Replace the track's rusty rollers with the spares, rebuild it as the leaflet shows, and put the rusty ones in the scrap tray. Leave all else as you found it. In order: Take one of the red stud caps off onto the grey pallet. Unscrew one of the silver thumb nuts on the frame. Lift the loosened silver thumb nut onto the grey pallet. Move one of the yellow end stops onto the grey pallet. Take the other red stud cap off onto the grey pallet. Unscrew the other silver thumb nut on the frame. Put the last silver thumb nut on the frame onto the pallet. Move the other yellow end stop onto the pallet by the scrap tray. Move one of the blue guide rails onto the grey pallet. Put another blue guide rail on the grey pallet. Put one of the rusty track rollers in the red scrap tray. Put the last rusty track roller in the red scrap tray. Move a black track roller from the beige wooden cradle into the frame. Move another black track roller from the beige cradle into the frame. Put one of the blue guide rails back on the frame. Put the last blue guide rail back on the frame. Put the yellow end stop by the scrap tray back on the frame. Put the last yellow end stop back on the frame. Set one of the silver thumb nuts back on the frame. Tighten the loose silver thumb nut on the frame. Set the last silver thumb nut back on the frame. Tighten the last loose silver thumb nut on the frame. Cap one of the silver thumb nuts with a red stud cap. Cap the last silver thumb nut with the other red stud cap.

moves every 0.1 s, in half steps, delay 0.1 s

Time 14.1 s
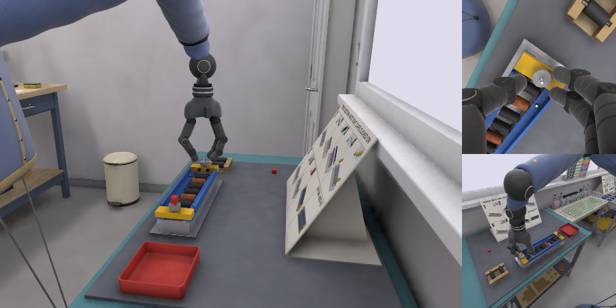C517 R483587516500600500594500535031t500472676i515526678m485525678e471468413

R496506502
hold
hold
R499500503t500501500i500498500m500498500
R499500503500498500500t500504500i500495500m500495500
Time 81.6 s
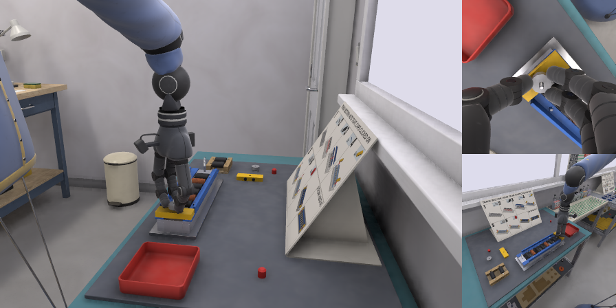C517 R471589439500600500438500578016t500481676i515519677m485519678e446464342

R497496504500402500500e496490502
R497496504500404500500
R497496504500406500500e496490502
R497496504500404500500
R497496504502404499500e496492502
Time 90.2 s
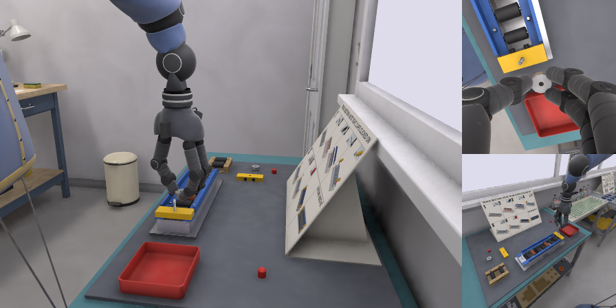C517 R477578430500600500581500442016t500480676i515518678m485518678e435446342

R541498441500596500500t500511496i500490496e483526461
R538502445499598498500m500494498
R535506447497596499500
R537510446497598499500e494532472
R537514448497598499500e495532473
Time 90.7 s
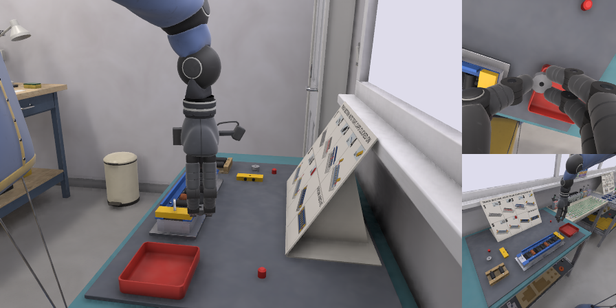C517 R488580414500600501502501400014t500481676i515518678m485518677e431454331

R534520450498598501500e499540473
R532530450500600500500e499542473
R531542453499600498500e504546477
R526554461497594499500e511552483
R519564472497588499500e514550488
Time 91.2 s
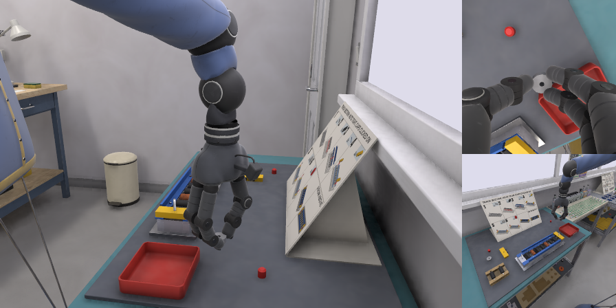C517 R498589400499600501420500440014t500481676i515518678m485517677e431464324

R512562484499572498500
R504550495499546498500
R499534498499524498500
R498520501
R496508502t500507497i500492497m500497499
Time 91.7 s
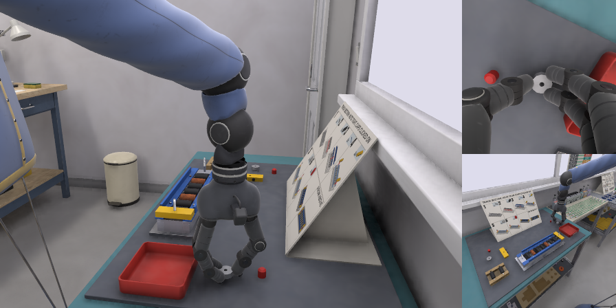C517 R501603396500600500401500484014t500481676i515518678m485518677e434475322

hold
hold
hold
Rt500504499i500496499m500498500
Rt500500501i500500501m500499500
Rt500498500i500502500m500501500
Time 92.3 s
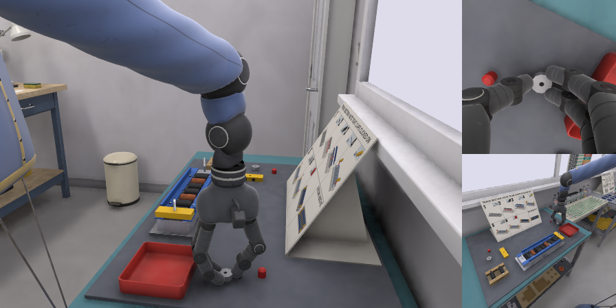C517 R501604397500600500401500484015t500481676i515518678m485519678e434475322

Rt500497500i500503500m500503500
Rt500497499i500504499m500505500
Rt500492500i500509500m500509500
R499496503t500488500i500513500m500512500
R499480503i500510500
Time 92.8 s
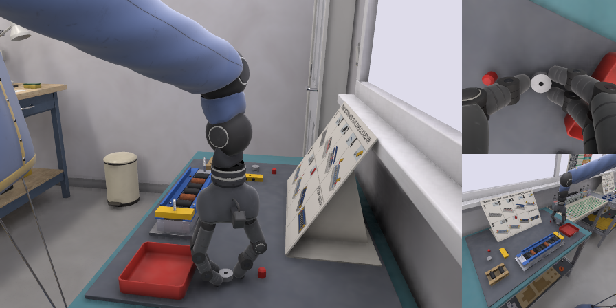C517 R501604397500600500401500484025t500476676i515523678m485523678e434475322

R498458501500502500500
R491434509500522500500e485472497
R485418522500548500500
R475422538498564501500e496488500
R467442552498572501500e505498504
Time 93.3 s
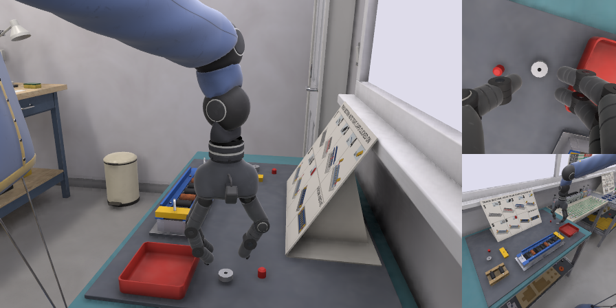C517 R499591399501600501400501502045t500466677i515533678m485533678e431470321

R462462560499574503500e512494514
R460476561501576502500e517498518
R458484561501576502500e519502519
R457490562501576502500e521500522
R459494563501574502500
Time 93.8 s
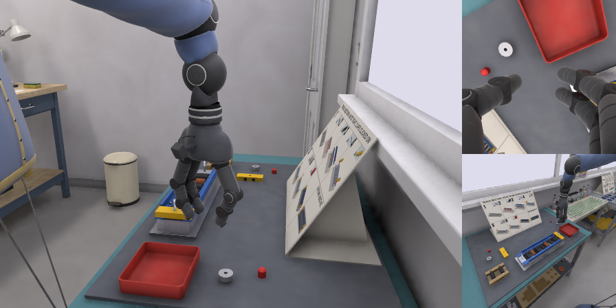C517 R489581414501600500425501567045t500466677i515533678m485533678e434468325

R458496564501574502500
R456498565501574502500e527504529
R456498565501572502500e525494534
R458498564501562502500e521476539
R459496559500552500500e514454547
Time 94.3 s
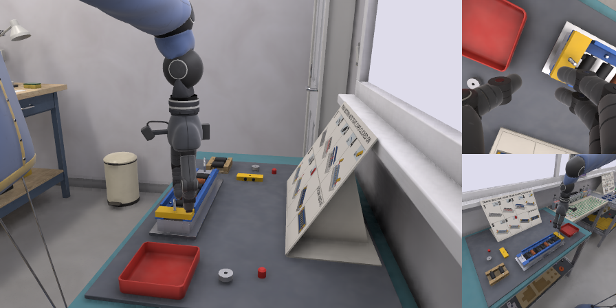C517 R478581431501600500486501599045t500466677i515533678m485533678e441466334

R469496544500536500500e508462535
R481496528501520502500e506490515
R491498512501510502500e503504501
Re501508493
hold
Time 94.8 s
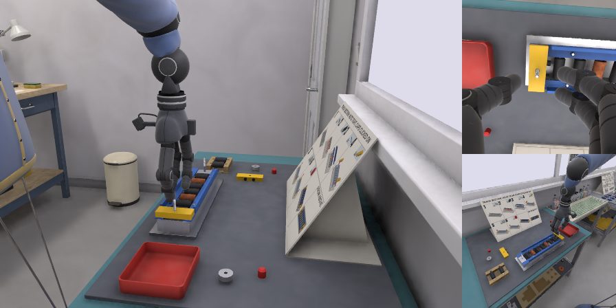C517 R471581441500600499517501599045t500466677i515533678m485533678e444459343

hold
hold
hold
R499518503
R499540503502500499500e512528498
R498548501e512530498
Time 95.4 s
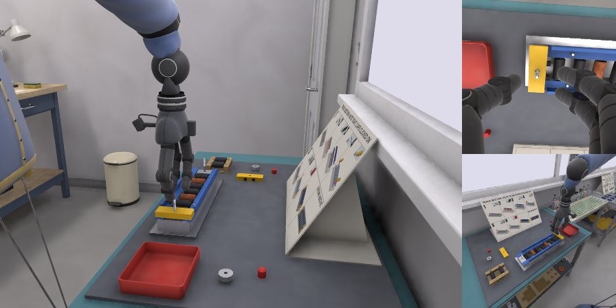C517 R471583441500600499517501599045t500466677i515533678m485533678e445460343

R498542501
R496528502
R496516502
R496504502
hold
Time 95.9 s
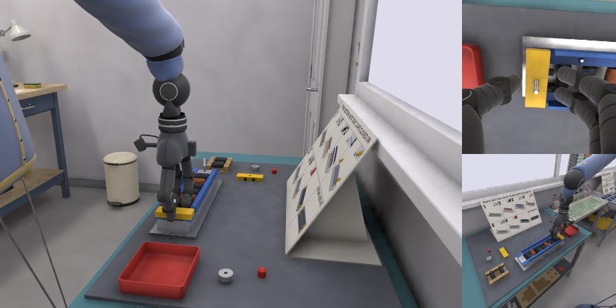C517 R471593441500600500517500599045t500466677i515533678m485533678e448466344

hold
Rt500508500i500492500m500492500
Rt500512500i500488500m500488500
hold
Rt500502499i500498499m500499499
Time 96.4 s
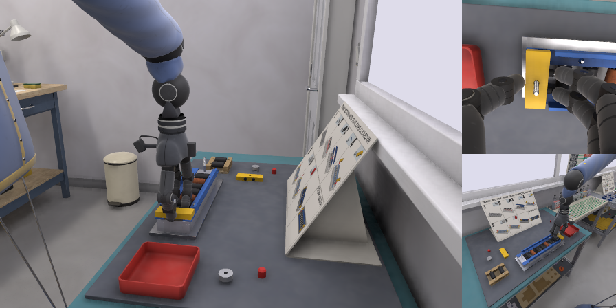C517 R471593441500600500517500599034t500471677i515528678m485528678e448466344

Rt500506497i500496498m500496498
Rt500511495i500493497m500493497
hold
Rt500512496i500490497m500491497
R498494501t500511497
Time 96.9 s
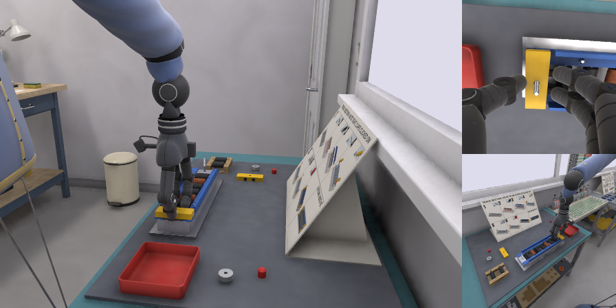C517 R471593441500600500517500599032t500473676i515527678m485527678e448466344

R498472501
R499450503m500491498
R498440501e479468495
R505440497
R534456479
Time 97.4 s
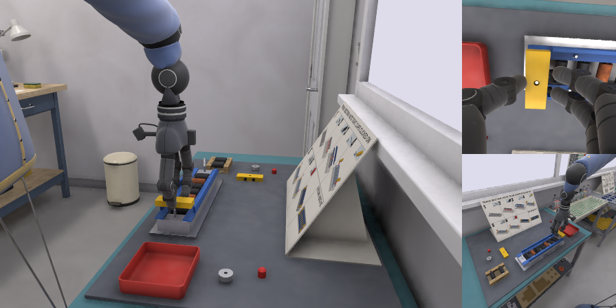C517 R471585441500600500517500599032t500473676i515527678m485527678e445461343

R562476459
R579498445e488510479
R585512442
R579530445
R572552452
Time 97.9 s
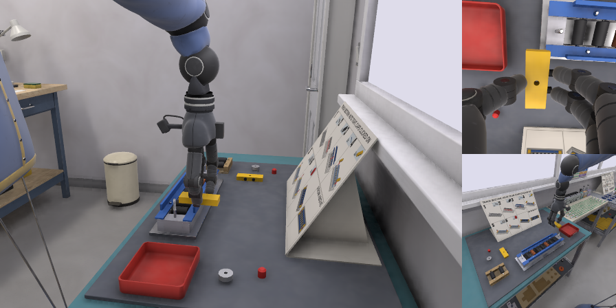C517 R488580429499600501517499599032t500473676i515527678m485527678e441461337

R553572464e520544498
R533582477e522544502
R515572490
R504552498
R498532501
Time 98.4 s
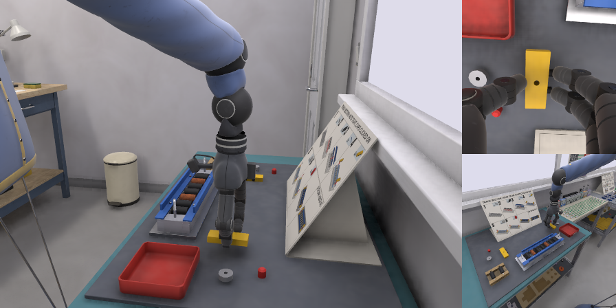C517 R502599420499600500517500599032t500473676i515527678m485527678e446472337

R496518502
hold
hold
R499498503
hold
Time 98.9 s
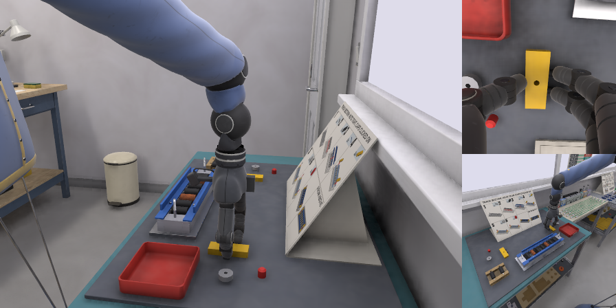C517 R502604420500600500517500599032t500473676i515527678m485527678e447475337

hold
hold
Rt500506499i500495499m500495499
Rt500501500i500499500m500499500
Rt500499500i500502500m500502500
Rt500498500i500503500m500503500
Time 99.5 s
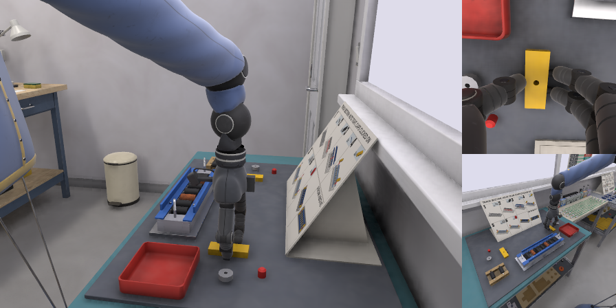C517 R502604420500600500517500599035t500471677i515528678m485528678e447475337

Rt500497500i500504500m500504500
Rt500496500i500504500m500504500
hold
R496480502500498500500
R496458502500496500500
R493436517499480498500t500499500e492462511
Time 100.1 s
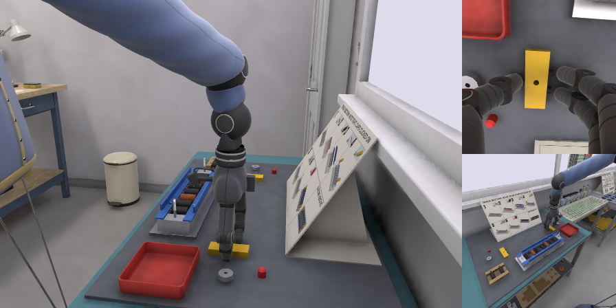C517 R502603420500600500516500599044t500467677i515532678m485532678e447474337

R488424536497458499500e497448524
R483434561498442501500e509452541
R481456581500432500500e520462553
R477474592500424500500e528470564
R475484596500422500500e531476570
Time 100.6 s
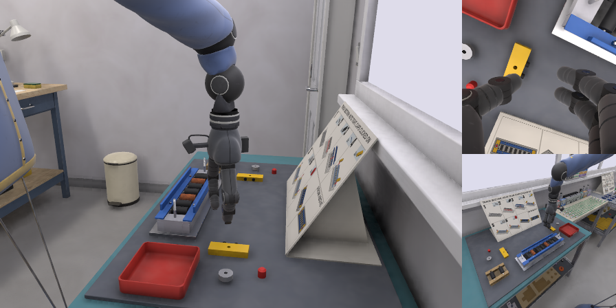C517 R498587433501600500474500596045t500466677i515532678m485533678e447462345

R473494597501420502500e533482573
R472496599501420502500e532484576
R473498597500424500500e531484577
R475498596500428500500e528486576
R476496586502442499500e522490570
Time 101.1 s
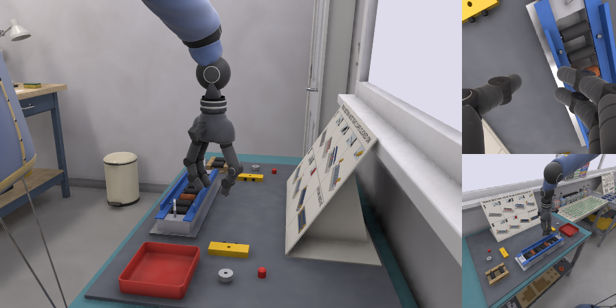C517 R492586459500600499415501553045t500466677i515532678m485533678e455455367

R481498570502458499500
R487498551502472499500
R489498534501484502500
R493496517501492502500
hold
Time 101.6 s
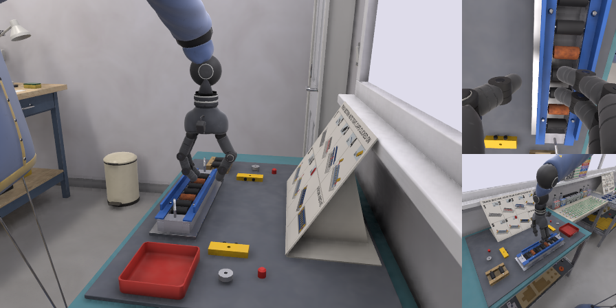C517 R487586476500600500402500518045t500466677i515532678m485533678e459452382

hold
R498512501t500503500i500497500m500497500
R499526503t500511500i500489500m500489500
R499530503t500512500i500488500m500488500
R498524501t500512500i500488500m500488500
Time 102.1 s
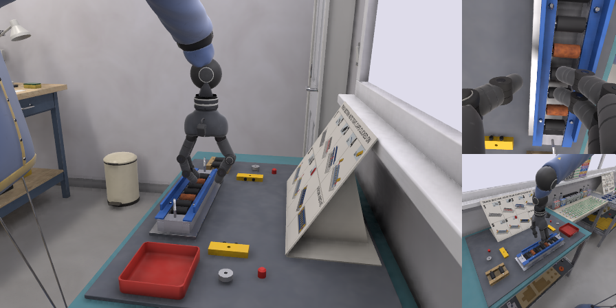C517 R487589476500600500401500516038t500469677i515529678m485530678e460454382

R498516501t500504499i500497499m500497499e505510502
R498508501t500503500i500497500m500497500
Rt500503499i500497499m500497499
R498500501t500508498i500494499m500494499
Rt500501500i500499500m500499500
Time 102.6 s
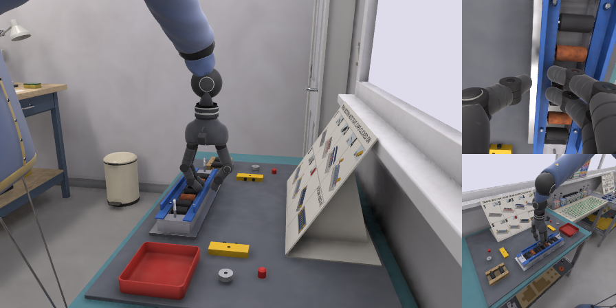C517 R487593476500600500401500516017t500480676i515519678m485519678e462456383

Rt500504499i500497499m500497499
Rt500501501i500498501m500498501
Rt500503501i500497501m500497501
Rt500502501i500497501m500497501
Rt500504500i500495500m500495500
Rt500505500i500495500m500495500
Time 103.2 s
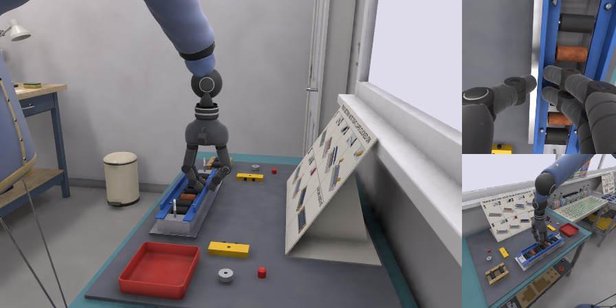C517 R487593476500600500401500516006t500486676i515514678m485514678e462456383

Rt500501500i500499500m500499500
Rt500505498i500496498m500496498
Rt500511495i500491496m500491496
Rt500515492i500488494m500488494
R497494504t500514493
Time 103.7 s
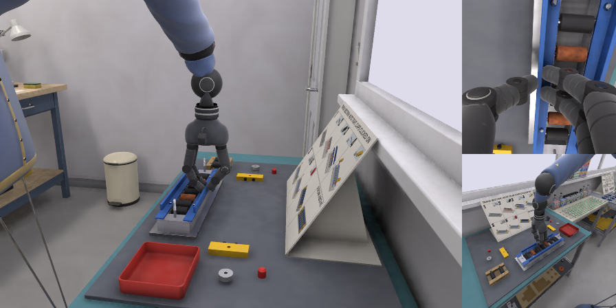C517 R487593476500600500401500516002t500488676i515512678m485512678e462456383

R499480503t500514493i500487495m500487495
R504464500
R528464496
R554474491m500488495
R579488486e505504509
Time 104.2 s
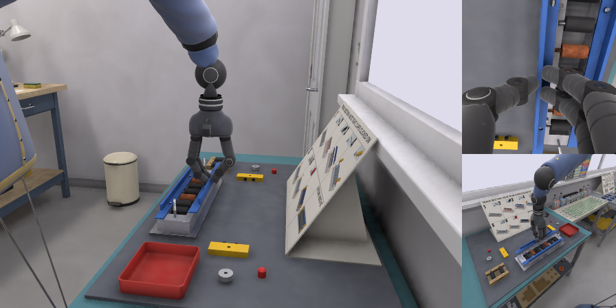C517 R492587476500600500401500516000t500489676i515511678m485511678e460454382

R593500483e509508516
R598512483e515520519
R592524484e520530521
R576542488
R553554492
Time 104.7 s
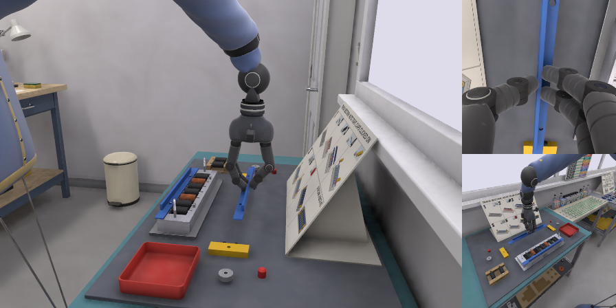C517 R517591471499600500401499516000t500489676i515511678m485511678e463457387

R528552496
R509542500
R498528501
R496514502
hold
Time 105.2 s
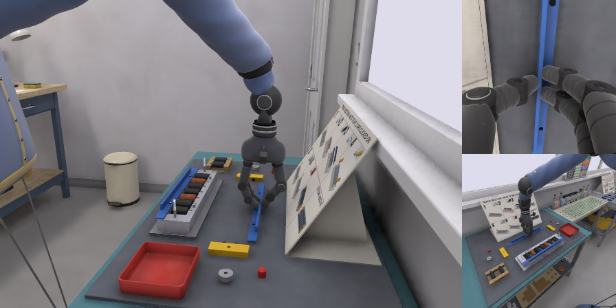C517 R523603470500600500401500516000t500489676i515511678m485512678e467466389

hold
hold
Rt500511495i500491496m500491496
Rt500504499i500497499m500497499
Rt500499500i500501500m500501500
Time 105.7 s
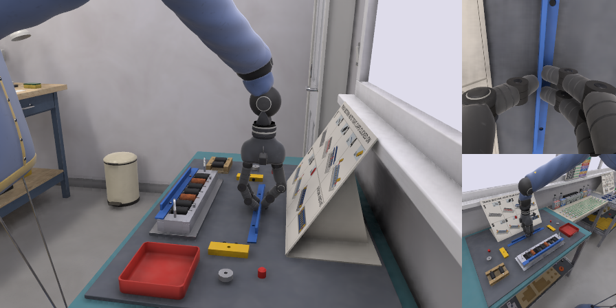C517 R523603470500600500401500516001t500488676i515511678m485512678e468467389

Rt500498500i500502500m500502500
Rt500497500i500503500m500503500
Rt500496500i500504500m500504500
R498494501t500495500i500505500m500504500
R498472501
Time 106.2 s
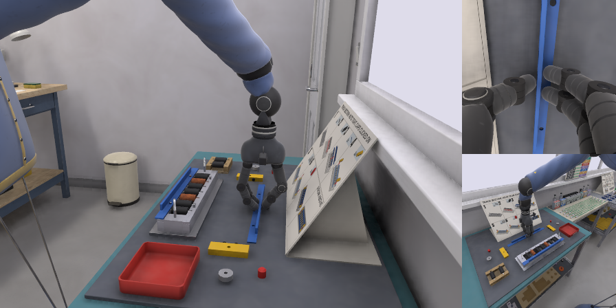C517 R523603470500600500401500516010t500484676i515515678m485516678e468467389

R492448502i500502500m500502500e487470498
R469430506e479456491
R441424509e475454479
R414442510e477464474
R398468514e482478476
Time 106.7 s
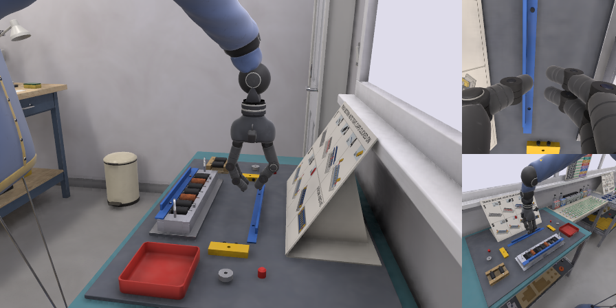C517 R514588471501600500401501516015t500481676i515518678m485518678e463457386

R391486517e486488478
R389494517e490492482
R386498517e493494488
R389498517e495496491
R398498514e497498495
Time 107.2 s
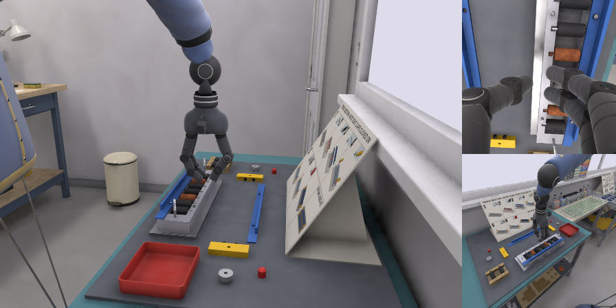C517 R484585475501600500401501516015t500481676i515518678m485518678e458451380

R415498512e499498498
R440500510
R463500507
R482498505
hold
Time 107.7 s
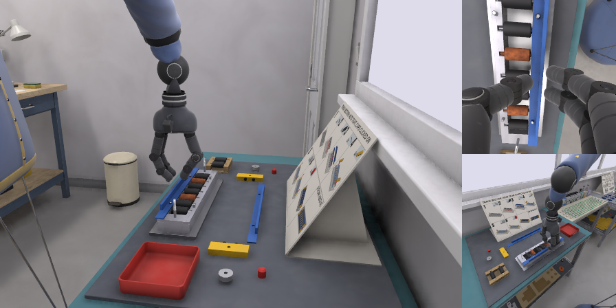C517 R467586477501600500401501516015t500481676i515518678m485518678e458450380

R496498502
hold
R496500502
R498512501
R498524501499502498500
R499528503
R497524504
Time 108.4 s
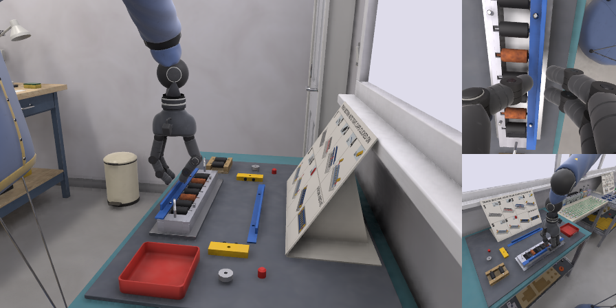C517 R467589477500600500401500517015t500481676i515518678m485518678e459452381

R496516502
R496508502
R498502501
R498500501
hold
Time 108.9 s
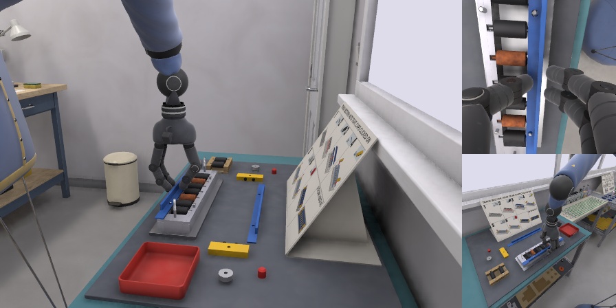C517 R467593477501600500401501517015t500481676i515518678m485518678e461455382

hold
Rt500503500i500496500m500496500
Rt500504500i500495500m500494500
Rt500504500i500494500
Rt500504501i500494500m500494500
